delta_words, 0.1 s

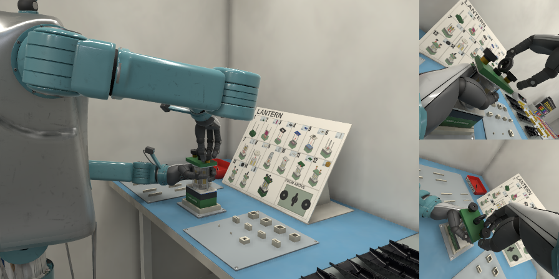R -4 285 1121, 0 100 0, 47 0 88, 32, tips 15 23 125, 24 70 125, 6 70 126. L -5 354 1124, 60 1 -80, -80 2 -60, 8, tips 21 -37 122, 24 -66 124, 7 -54 122. Base. Camera 455, 0 21 98, 100 -1 0

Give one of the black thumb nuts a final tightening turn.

R right 1 down 1 away 1 tipaway 0 close 7t500505500i500496500m500496500 L left 2 down 11 tipnear 1 close 8t498476490i498511498m498510495 B500500500
